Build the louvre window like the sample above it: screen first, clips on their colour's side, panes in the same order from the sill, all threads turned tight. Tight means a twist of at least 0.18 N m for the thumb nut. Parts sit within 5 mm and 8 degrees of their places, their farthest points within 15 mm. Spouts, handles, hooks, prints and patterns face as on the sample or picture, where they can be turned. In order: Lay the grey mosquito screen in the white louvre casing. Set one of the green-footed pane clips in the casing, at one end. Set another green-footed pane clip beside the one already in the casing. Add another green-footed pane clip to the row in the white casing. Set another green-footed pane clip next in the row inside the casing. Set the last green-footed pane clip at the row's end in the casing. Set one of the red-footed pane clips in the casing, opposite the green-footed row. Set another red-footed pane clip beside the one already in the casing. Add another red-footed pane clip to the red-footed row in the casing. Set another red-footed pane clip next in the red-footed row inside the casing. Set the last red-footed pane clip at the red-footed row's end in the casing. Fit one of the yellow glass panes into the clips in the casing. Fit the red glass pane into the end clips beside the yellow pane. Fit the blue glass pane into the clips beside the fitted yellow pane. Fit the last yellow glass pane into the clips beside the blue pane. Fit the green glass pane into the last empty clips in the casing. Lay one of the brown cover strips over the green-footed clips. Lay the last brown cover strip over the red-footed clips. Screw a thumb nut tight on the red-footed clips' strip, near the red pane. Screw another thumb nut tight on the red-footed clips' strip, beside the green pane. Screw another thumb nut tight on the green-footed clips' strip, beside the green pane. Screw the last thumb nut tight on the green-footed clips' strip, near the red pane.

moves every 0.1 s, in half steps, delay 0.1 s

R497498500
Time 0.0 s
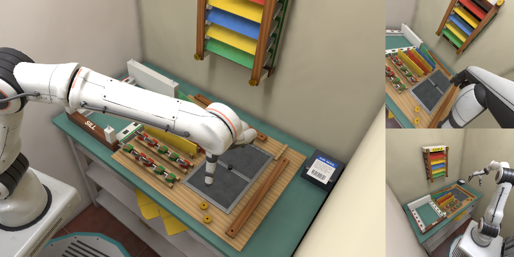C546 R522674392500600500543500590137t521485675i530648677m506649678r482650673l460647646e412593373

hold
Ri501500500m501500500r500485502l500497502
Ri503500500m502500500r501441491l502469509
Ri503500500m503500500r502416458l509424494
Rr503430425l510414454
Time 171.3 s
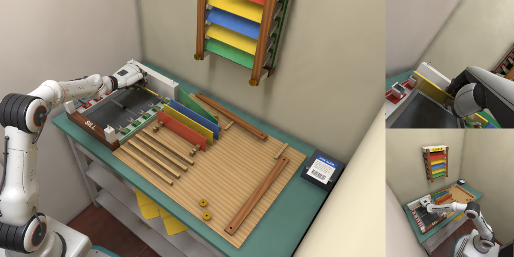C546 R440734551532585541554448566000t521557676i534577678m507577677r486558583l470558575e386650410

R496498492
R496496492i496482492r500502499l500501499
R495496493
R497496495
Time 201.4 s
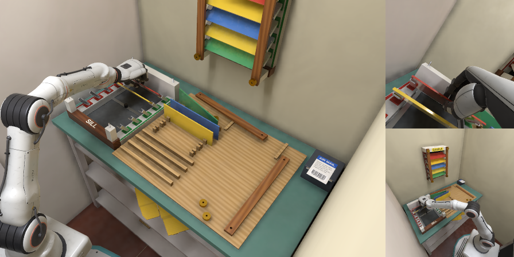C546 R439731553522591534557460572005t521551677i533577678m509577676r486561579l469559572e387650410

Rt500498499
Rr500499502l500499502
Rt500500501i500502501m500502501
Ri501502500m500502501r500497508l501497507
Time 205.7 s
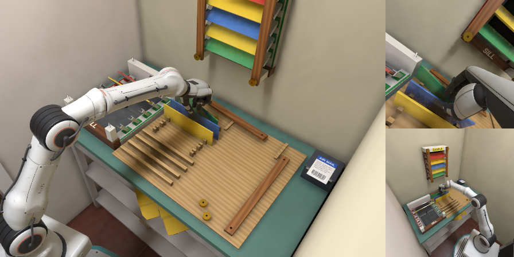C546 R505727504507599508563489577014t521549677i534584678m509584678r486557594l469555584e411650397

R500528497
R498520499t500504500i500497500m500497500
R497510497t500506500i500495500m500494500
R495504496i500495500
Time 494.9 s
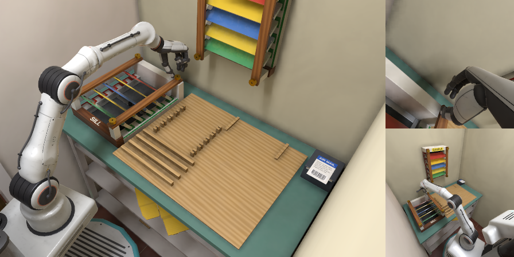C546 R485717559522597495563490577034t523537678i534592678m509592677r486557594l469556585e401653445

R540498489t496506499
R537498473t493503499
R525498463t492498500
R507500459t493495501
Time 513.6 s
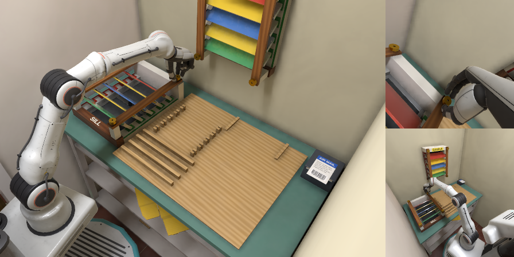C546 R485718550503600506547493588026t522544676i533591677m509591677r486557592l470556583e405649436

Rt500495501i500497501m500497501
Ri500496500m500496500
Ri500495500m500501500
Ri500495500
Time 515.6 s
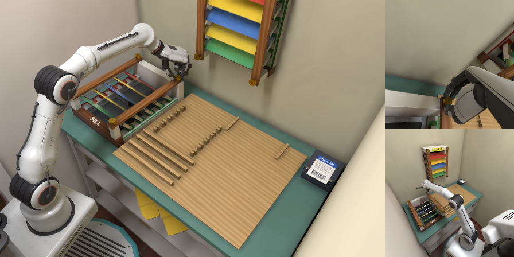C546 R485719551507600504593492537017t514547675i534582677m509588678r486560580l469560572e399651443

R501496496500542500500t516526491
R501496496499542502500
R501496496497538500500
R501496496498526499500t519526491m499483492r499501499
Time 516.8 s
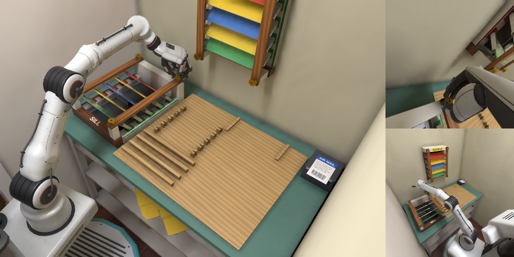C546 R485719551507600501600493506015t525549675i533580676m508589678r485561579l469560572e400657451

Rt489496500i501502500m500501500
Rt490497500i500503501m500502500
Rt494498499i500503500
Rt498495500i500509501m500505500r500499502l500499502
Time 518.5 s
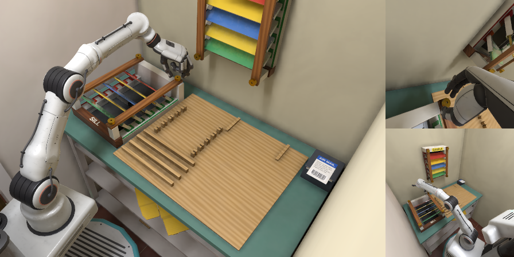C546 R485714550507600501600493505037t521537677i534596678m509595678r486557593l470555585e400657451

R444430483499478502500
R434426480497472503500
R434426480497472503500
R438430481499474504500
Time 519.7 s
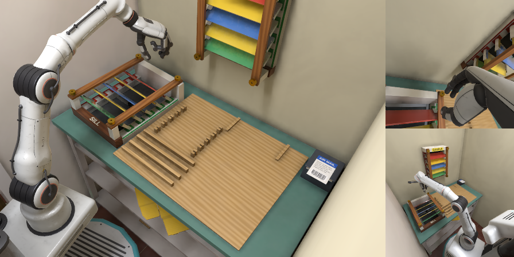C546 R462687544504600501593496536037t521537677i534596678m509595678r486557594l470555585e389643434

hold
hold
hold
hold
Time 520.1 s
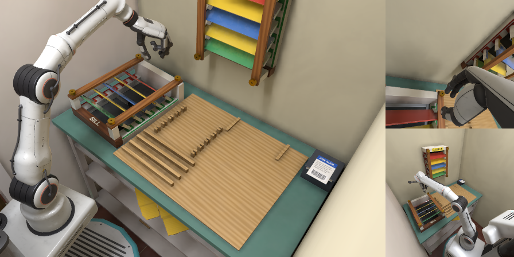C546 R462687544504600501593496536037t521537677i534596678m509595678r486557594l470555585e389643434

hold
hold
hold
hold
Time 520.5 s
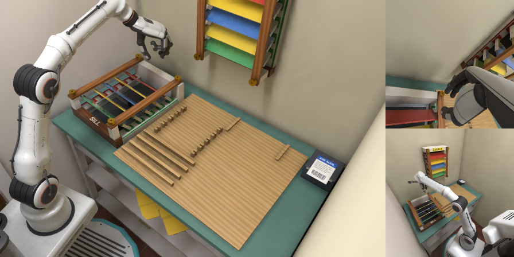C546 R462687544504600501593496536037t521537677i534596678m509595678r486557594l470555585e389643434

done
